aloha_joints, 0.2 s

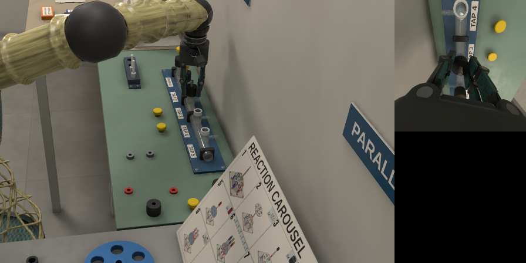R joints 120 18 63 94 -61 -72 163, 744 59 99, 0 1 -100, -99 15 0, 30. Torso joints 471. Camera 616 -1268 881, 9 81 -58, 100 -7 7
[2.093, 0.309, 1.094, 1.638, -1.073, -1.261, 2.848, 0.27, 0.471]

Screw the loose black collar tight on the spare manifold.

[2.086, 0.311, 1.101, 1.635, -1.071, -1.273, 2.784, 0.23, 0.471]
